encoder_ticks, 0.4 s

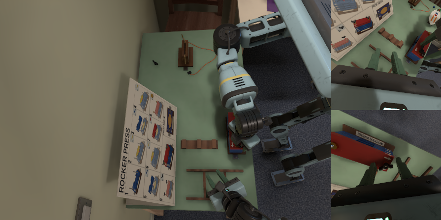R joints 117 3 -94 97 -94 86 -111, 409 72 95, 0 1 -100, -43 90 0, 51. L joints 102 63 -80 106 -65 43 -46, 538 191 142, 24 -75 -61, -95 -30 0, 29. Torso joints 358. Base. Camera 617 366 1093, 5 -44 -90, -98 14 -12
3377,2078,982,3157,974,3029,790,51,3214,2763,1133,3255,1309,2538,1527,29,358,0,0,2048

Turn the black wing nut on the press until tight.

3377,2072,983,3134,975,3029,775,51,3214,2763,1133,3254,1310,2538,1526,29,358,0,0,2048
